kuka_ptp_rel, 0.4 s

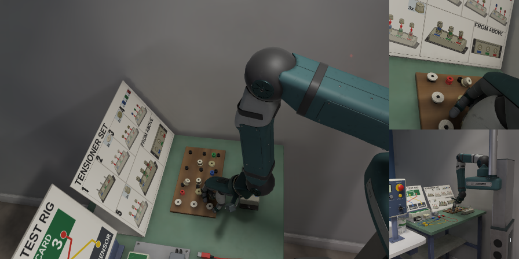R joints 29 73 115 -50 28, 479 -201 889, 26 18 -95, 63 -78 3, 18, tips 15 24 125, 15 70 125, 6 43 74. Torso joints 887. Camera 476 310 1824, 4 -66 -75, -100 1 -6

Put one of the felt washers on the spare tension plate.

PTP_REL {A1 -0.02, A2 0.32, A3 -0.21, A4 -0.11, A5 0.02}
GRIP(9.1)
SET_thumb({thumb_x 0.0, thumb_y 7.2, thumb_z -0.5})
SET_index({index_x 0.2, index_y -4.2, index_z 0.0})
